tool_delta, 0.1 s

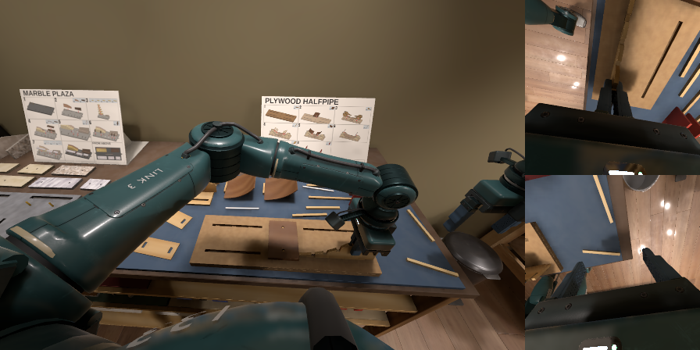R 477 371 247, 1 100 -1, 100 -1 -5, 96. L 223 440 231, 2 100 -1, 6 1 100, 5. Base. Head 15 41. Camera 1383, 0 66 75, 100 0 0

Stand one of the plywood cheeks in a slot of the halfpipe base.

R500500500 L499499503500501500495 B500500500
